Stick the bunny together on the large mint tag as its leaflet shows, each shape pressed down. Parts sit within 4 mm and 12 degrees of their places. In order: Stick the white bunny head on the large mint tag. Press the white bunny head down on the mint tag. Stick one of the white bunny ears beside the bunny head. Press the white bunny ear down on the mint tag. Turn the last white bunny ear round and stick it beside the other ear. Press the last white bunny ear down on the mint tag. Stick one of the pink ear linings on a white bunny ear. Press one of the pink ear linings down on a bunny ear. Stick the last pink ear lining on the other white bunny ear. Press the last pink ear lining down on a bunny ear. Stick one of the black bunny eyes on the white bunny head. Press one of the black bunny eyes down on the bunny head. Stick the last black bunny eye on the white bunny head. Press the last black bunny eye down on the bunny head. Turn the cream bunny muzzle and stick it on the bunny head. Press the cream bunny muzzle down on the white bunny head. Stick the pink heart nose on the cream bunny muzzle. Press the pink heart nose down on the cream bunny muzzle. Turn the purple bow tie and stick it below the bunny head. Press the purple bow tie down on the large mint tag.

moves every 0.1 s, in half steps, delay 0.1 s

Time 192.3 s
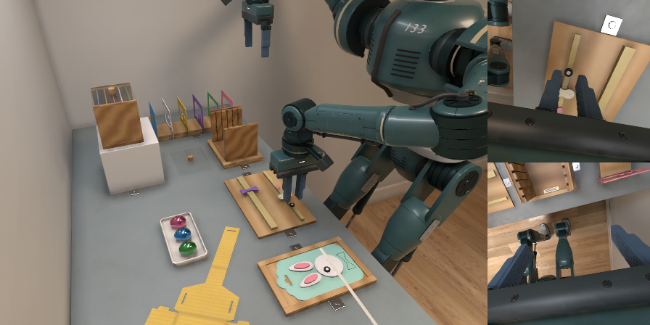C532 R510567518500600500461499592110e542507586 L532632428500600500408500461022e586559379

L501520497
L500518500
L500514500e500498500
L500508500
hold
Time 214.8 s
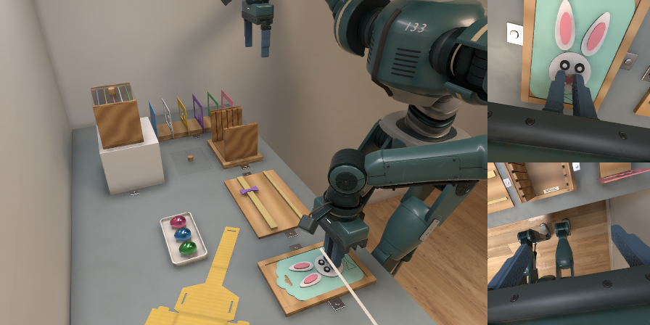C532 R510567518500600500461499592110e542506586 L547637382500600500461500592012e616557365

hold
hold
L500500500500500500510
L500500500500500500506
hold
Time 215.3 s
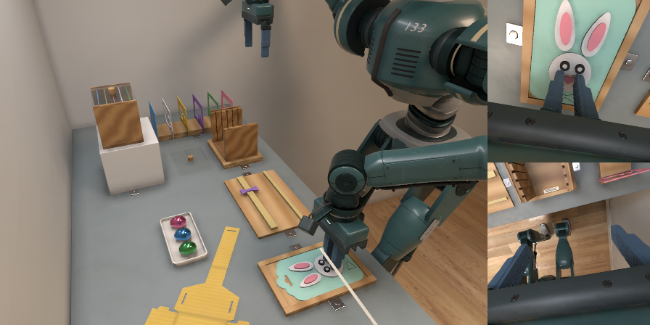C532 R510567518500600500461500592110e542506586 L547637382500600500461500592015e616557365

hold
L500496500
L500490500
L500488500
hold
hold
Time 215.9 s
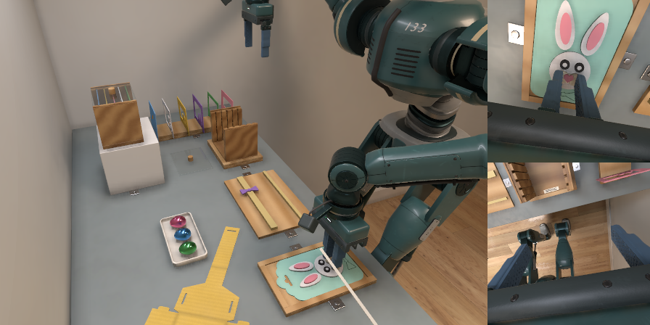C532 R510567518500600500461500592110e542506586 L547636382500600500461500592018e616556365

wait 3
L502502499
hold
L502500499
hold
hold
L500500500500500500488
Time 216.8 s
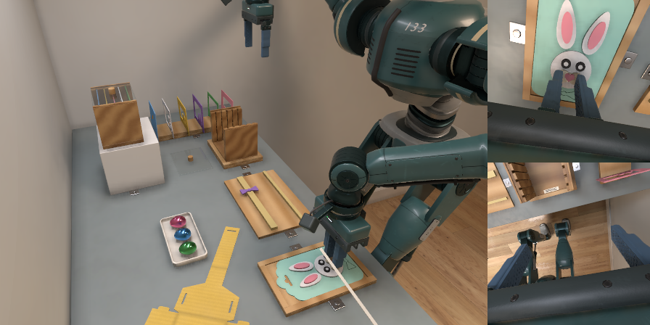C532 R510567518500600500461500592110e542506586 L547636382500600500461500592018e617556365

hold
hold
hold
hold
L500504500
L503510501
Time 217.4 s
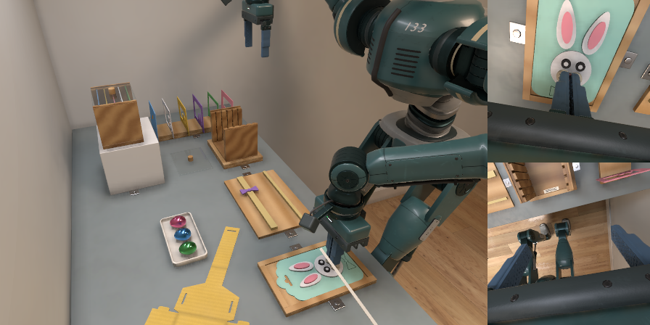C532 R510567518500600500461500592110e542506586 L547636382500600500460500592002e617556365

L503512501
L500508500
L500508500
hold
L502496499
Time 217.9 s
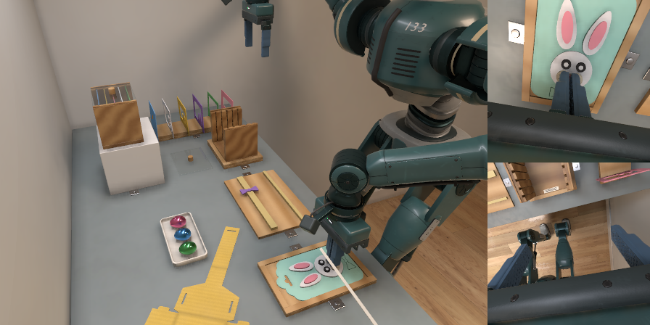C532 R510566518500600500461500592110e542506586 L547637382500600500460500592002e617557365

L503484501
L500482500
hold
hold
hold
L490488514500490500540
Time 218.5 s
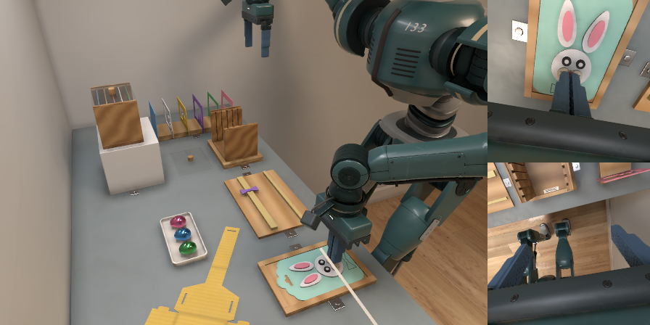C532 R510567518500600500461500592110e542506586 L548634382500600500460500592002e617556365

L479476530500476500540
L467476549500464500540
L457484563500452500538e447490514
L445492577501442502500e428494524
L440498588501436502500e417500533
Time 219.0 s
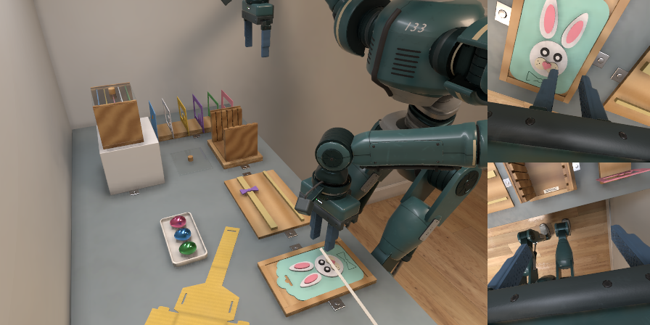C532 R510566518500600501461499592110e542506586 L541630391500600500439500579035e610555367

L437500594500432500500
L435500595500430500500
L434500594501430502500
L434500594501430502500
L436498593503430501500
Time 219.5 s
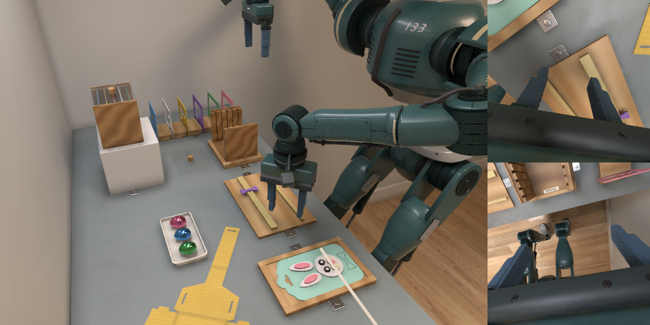C532 R510566518500600501461499592110e542506586 L526630413500600499407500536055e587556378

L439500591503434501500
L446502579501440502500
L453506568499448503500
L462510552501462502500
L472514539500474500500
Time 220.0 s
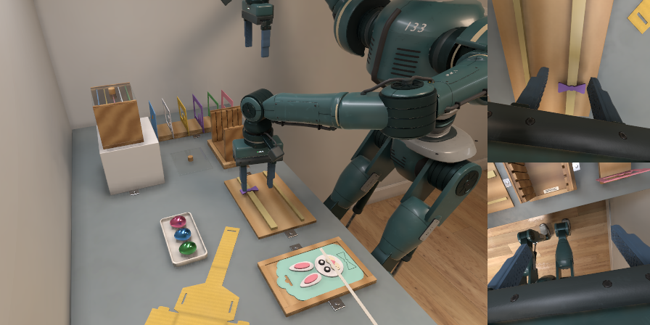C532 R510567518500600501461499592110e542506586 L509630438500600500404500473055e570559396

L485510521
L495504508
L500500500501500502500
hold
L500502500
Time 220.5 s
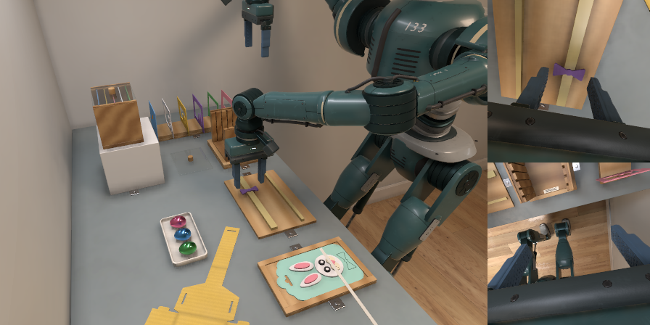C532 R510567518500600500461499592110e542506586 L505632443500600500408500462055e566560402

L499510498
L501518497
L502520499
L500518500
L500512500
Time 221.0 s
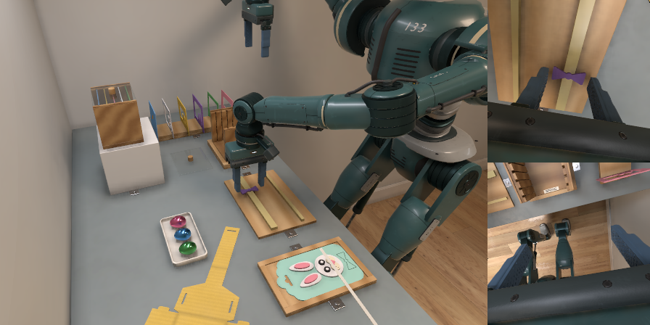C532 R510567518500600500461500592110e542506586 L505635443500600500408500462055e566562402

L500508500
L500504500
hold
hold
L500500500500500500487
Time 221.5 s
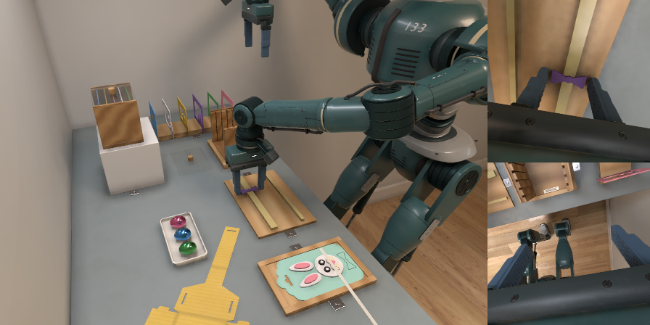C532 R510567518500600500461500592110e542506586 L505637443500600500408500462055e566563402

hold
hold
hold
L500490500
L502474499500504500496
L512464485500516500500
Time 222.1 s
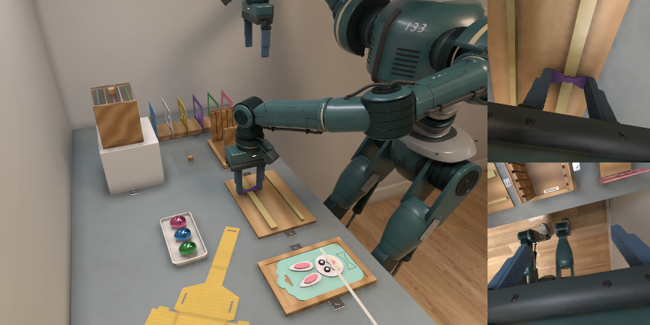C532 R510567518500600500461500592110e542506586 L505637443500600500408500462045e566563402

L531468464500532500500e524470456
L550478440500548500500
L567490422500560500500
L578498410499568498500
L583502403499572498500
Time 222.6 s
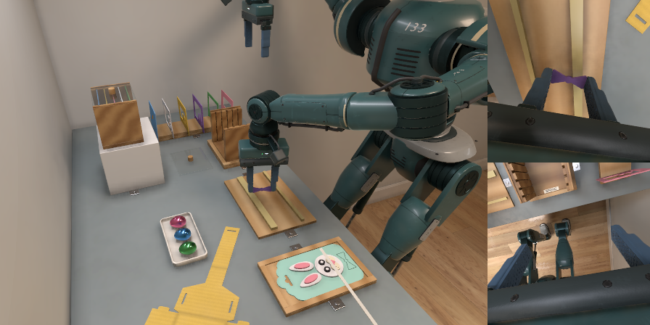C532 R510567518500600500461500592110e542506586 L515630431499600501400499494045e575557389

L583502400499574498500
L585502399499576498500
L586502401497576499500
L585502402497574499500
L578504410499568498500
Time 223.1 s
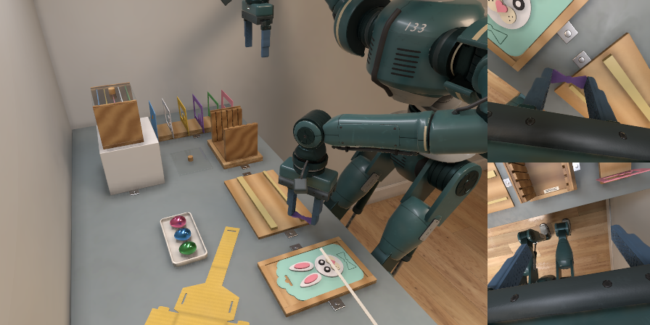C532 R510567518500600500461500592110e542506586 L537630405499600500419499558045e602555370

L567508420499562498500e584492475
L553518438499550498500
L538526455499536498500
L523526473499522498500
hold
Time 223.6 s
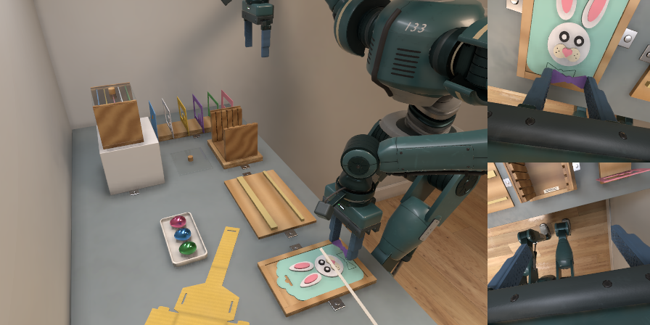C532 R510567518500600500461500592110e542507586 L554633387500600500457499590045e622555364

hold
L500500500
hold
L500504500
L500510500500502500500
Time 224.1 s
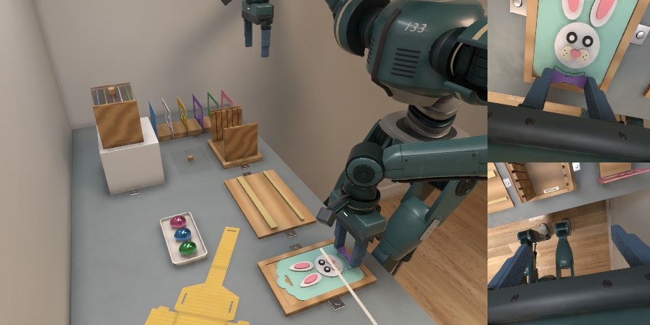C532 R510567518500600500461500592110e542506586 L555635385500600500461500592045e623555364

L500514500
L500512500
L500510500
L500508500
hold
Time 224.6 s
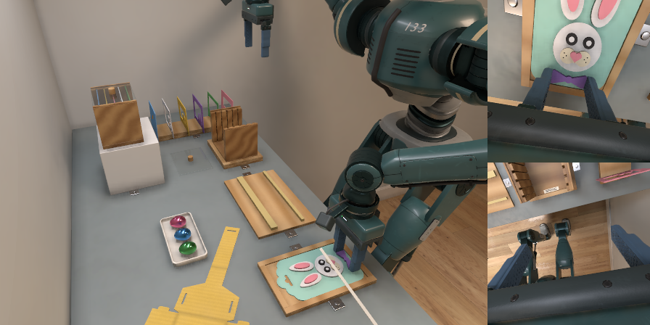C532 R510567518500600500461499592110e542506586 L555638385500600500462500592045e622556364

hold
hold
L500500500500500500510
L500500500500500500506
hold
hold
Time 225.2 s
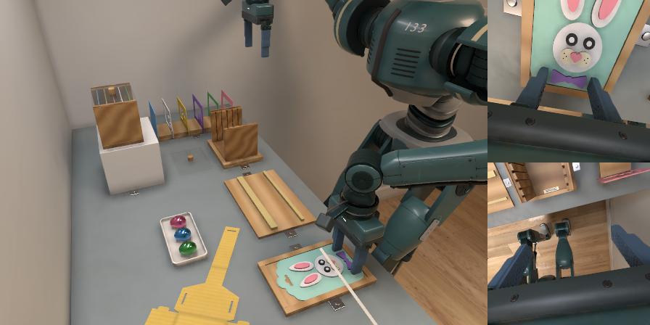C532 R510567518500600500461499592110e542506586 L555638385500600500462500592054e622556364

L500496500
L500490500
L500490500
hold
hold
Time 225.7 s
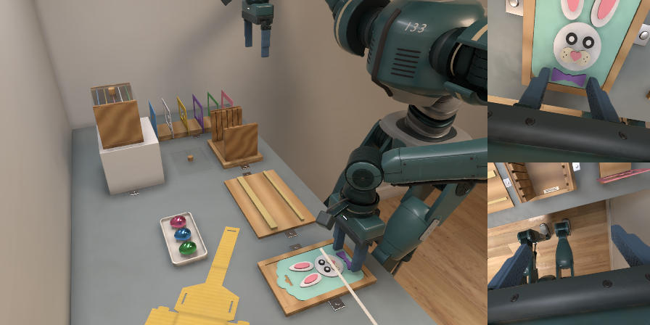C532 R510567518500600500461500592110e542506586 L555637385500600500462500592051e623556364

hold
L500500500500500500470
hold
hold
hold
hold
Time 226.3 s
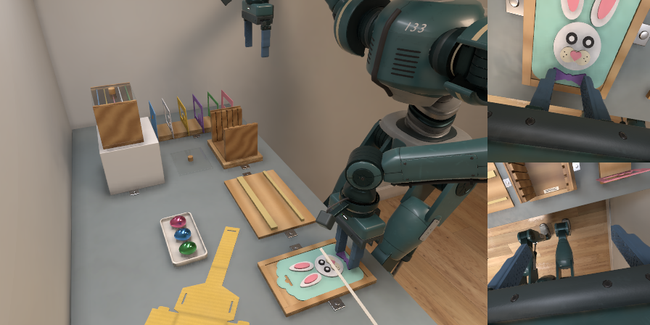C532 R510567518500600500461500592110e542506586 L555637385500600500462500592031e623556364

hold
L500502500
L500506500
L500510500
L500510500
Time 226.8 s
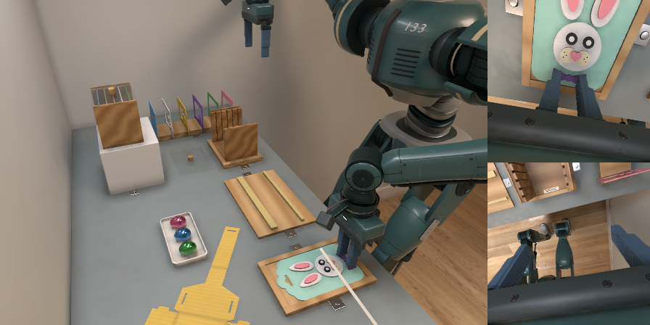C532 R510567518500600500461500592110e542506586 L555638385500600500462500592021e623556364

L500508500
hold
L502500499
L502488499
L500482500
L500486500
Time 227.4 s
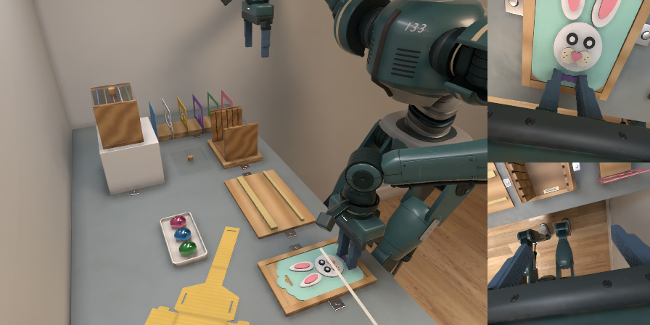C532 R510567518500600501461499592110e542507586 L555637385500600500462500592021e623556364

hold
hold
hold
L500484500500500500540
L500466500500500500540
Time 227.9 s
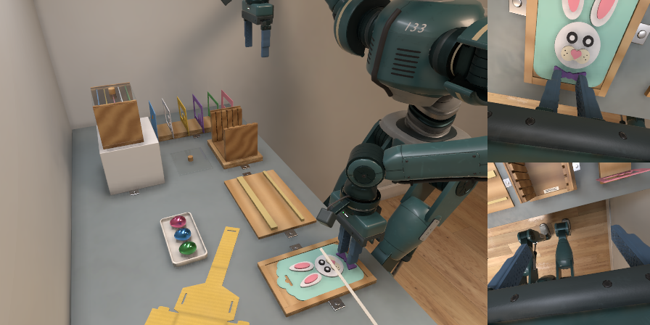C532 R510567518500600500461500592110e542506586 L555635385500600500462500592021e623556364

L497448499500500500540
L494440499500500500540
L487432494500500500540
L484430494500500500539
L481436493e488474503
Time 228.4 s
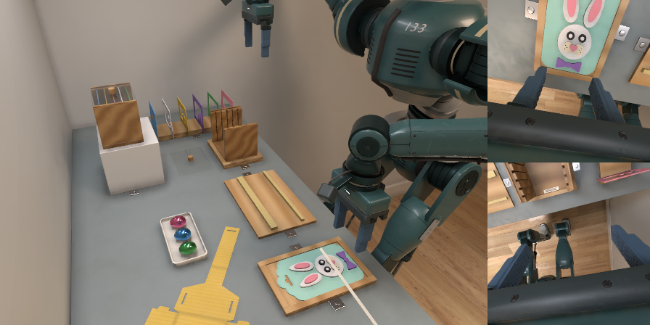C532 R510567518500600500461499592110e542506586 L553620384500600500462500592064e625552363

L484450494
L491472496
L497492499
hold
hold
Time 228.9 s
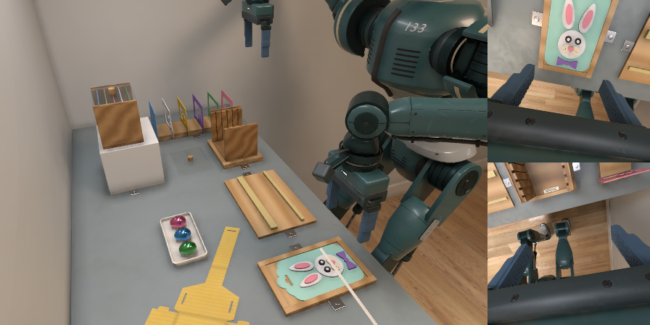C532 R510567518500600500461499592110e542506586 L551611383500600500462500592090e623548364

hold
hold
hold
hold
hold
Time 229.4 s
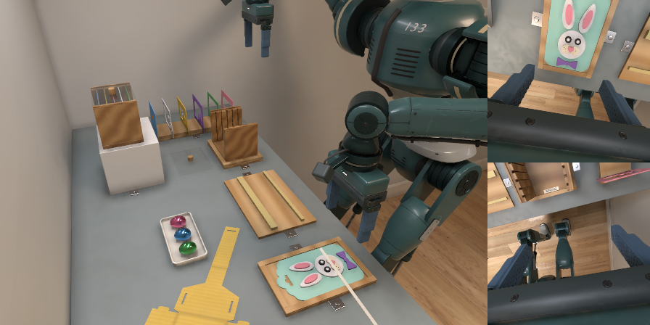C532 R510567518500600500461499592110e542506586 L551611383500600500462500592090e623548364

hold
hold
hold
hold
hold
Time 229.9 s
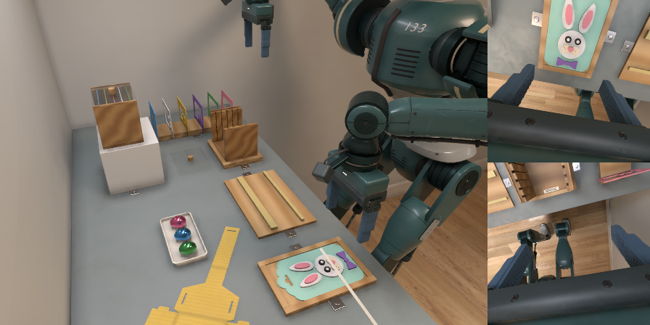C532 R510567518500600500461500592110e542506586 L551611383500600500462500592090e623548364

done
